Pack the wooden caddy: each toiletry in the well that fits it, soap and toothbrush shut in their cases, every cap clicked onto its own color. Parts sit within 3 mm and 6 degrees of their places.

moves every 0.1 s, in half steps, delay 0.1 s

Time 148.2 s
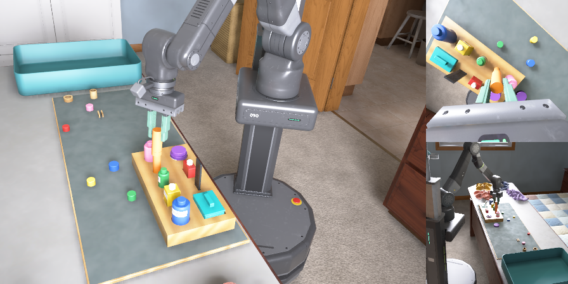C533 R474633454496600493409500541026e524502491

R501504498511500495500
R500506497511500495500
R500506500507500497500
hold
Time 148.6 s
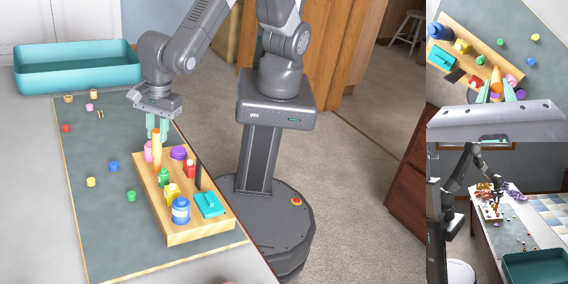C533 R474634454500600500409500541026e523504489

hold
R502494501
R502484501
R502478501
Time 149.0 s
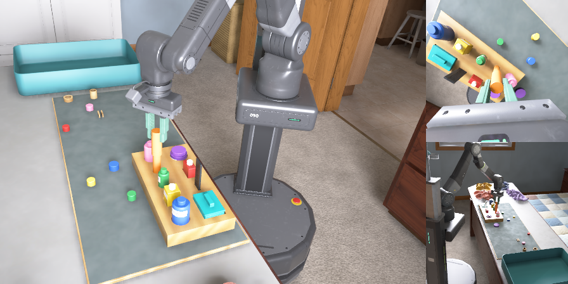C533 R474632454499600500409499541026e524504490

R502482501
R502488501
R502492501
R502494501
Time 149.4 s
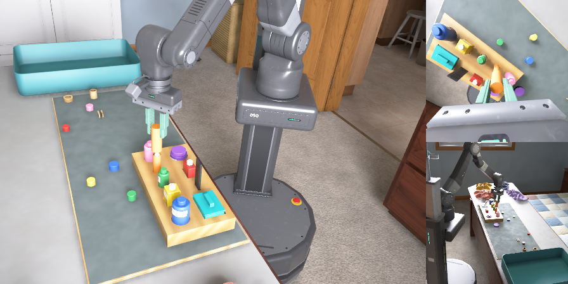C533 R474630454499600500409499541026e524502491

hold
hold
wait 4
R504504508490500503500
R506512512483500507500
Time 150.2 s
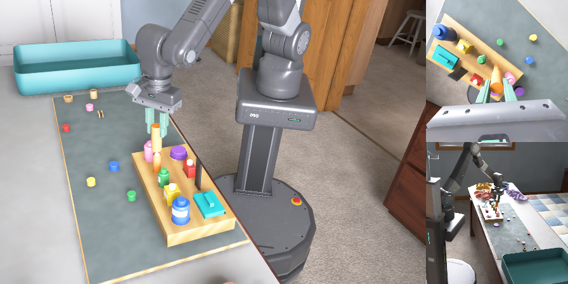C533 R474630453499600499409499541026e525502492

R506514509487500508500
R505512503
R502510501500500500500
R502506501
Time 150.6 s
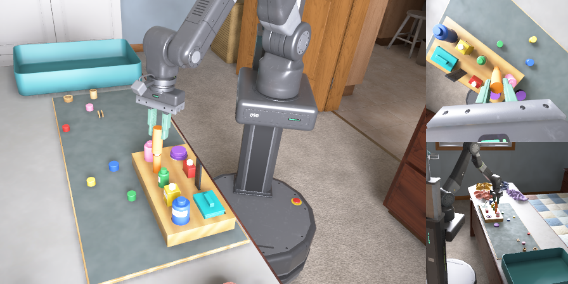C533 R475633455495600492409499541026e524502492

R500502500
R501500498
R501500498504500498500
R501502498508500496500
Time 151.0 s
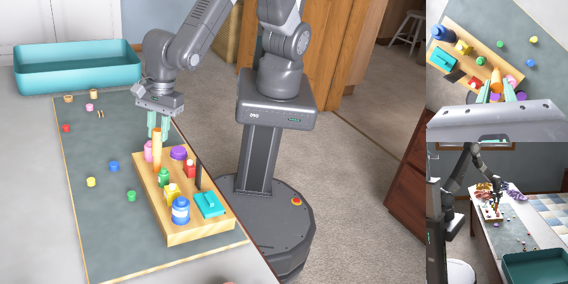C533 R474634455496600492409499541026e524502491

R500504497511500495500
R500506497512500496500
hold
R502506501503500500500
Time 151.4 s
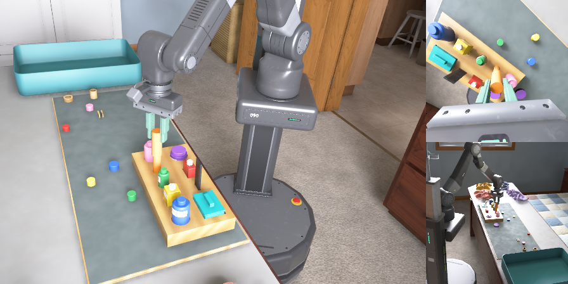C533 R474634454499600500409499541026e523504489

hold
hold
R500494503
R500484503
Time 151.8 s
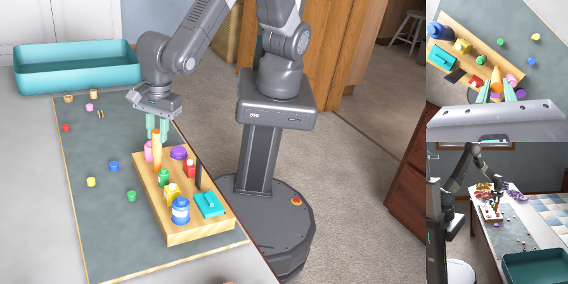C533 R474633454500600500409500541026e523504489

R502480501
R502482501
R502486501
hold
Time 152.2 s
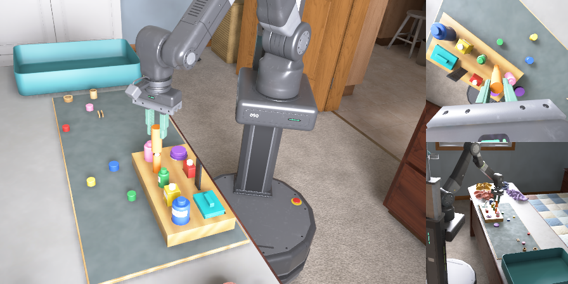C533 R474630454499600500409499541026e524503491

R502494501
hold
hold
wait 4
R505506506489500505500
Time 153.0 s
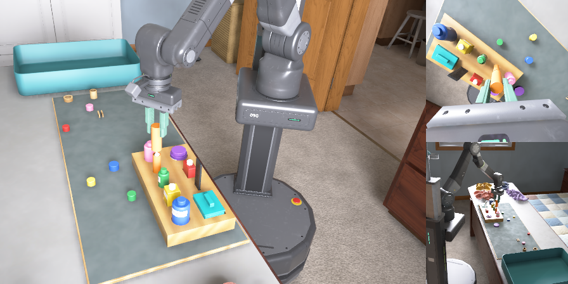C533 R474629454499600500409499541026e524502491

R506512512481500509500
R505514511
R504512505496500502500
R503510500
